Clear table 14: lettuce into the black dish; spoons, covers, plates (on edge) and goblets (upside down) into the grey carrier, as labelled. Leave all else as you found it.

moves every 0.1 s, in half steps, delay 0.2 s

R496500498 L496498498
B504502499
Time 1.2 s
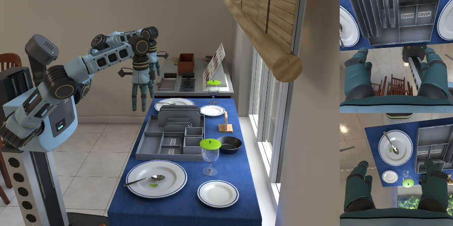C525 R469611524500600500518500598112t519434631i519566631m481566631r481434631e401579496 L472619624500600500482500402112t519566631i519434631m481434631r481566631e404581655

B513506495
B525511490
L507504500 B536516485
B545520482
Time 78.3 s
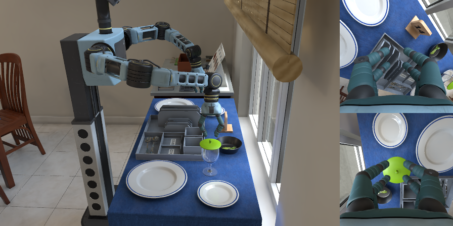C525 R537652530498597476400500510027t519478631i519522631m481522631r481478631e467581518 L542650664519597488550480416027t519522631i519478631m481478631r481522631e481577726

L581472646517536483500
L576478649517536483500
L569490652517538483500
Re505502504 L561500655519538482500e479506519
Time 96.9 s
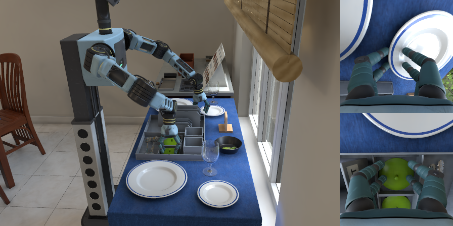C525 R491697571497597476400499510046t519469632i519531631m481531631r481469631e468602525 L543701692518598503597482516025t519520631i519479631m481480631r481522631e477606722

Lt500496499i500506499m500505499r500494499
Lt500487495i500519493m500517493r500480493
Lt500479491i500531486m500528486r500469486
R497492500 L496500501t500478490i500534482m500532482r500465482
R497476500 L496496501t500480491m500532482r500467483
R497456492500502500500 L496488501t500482493r500470485
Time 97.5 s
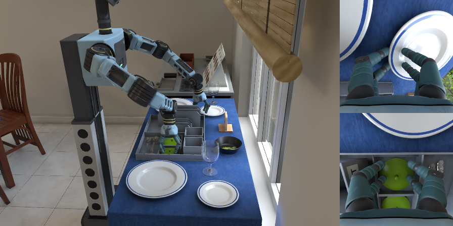C525 R491697571497597476400499510045t519469632i519531631m481531631r481469631e468602525 L543701692519598503597481516019t518516629i519481631m481482631r481519630e477605723

R495438479500506497500 L497478500m500533481
R489438449501514494500 L500466500r500474487
R479454412503524490500 L500456500
R483474375506532488500 L501440502
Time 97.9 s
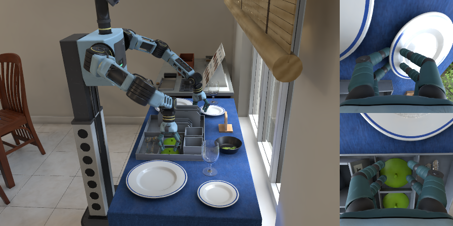C525 R490691569497597477401500511045t519469632i519531631m481531631r481469631e466598520 L543699692520598504597480516014t518514628i519483630m481485630r481515628e477604724

R496488353507538485500 L503420500i500527484m500527483r500475488
R523494346507542485500 L508400501i500523487m500524485
R551496351506544484500 L517384503i500520489m500521487r500475487
R577500360506544484500 L526384506498500514500t501485493i500518490r500478489
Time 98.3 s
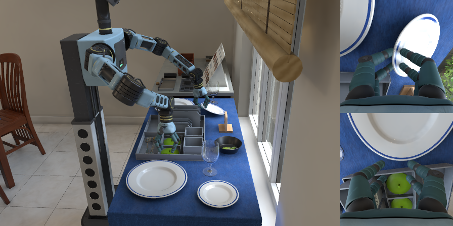C525 R489686551500598480404505528045t519469632i519531631m481531631r481469631e450592506 L544689692519598504597480516006t518513628i519491627m481492628r481513628e476599728

R597504370506544484500e487488492 L535394507495500528500r500480489
R611508377507544483500e515496507 L533402506493500535500
R620516386507544483500 L527398503494500529500m500518489
R623522393506544481500 L517402500497500520500m500517490
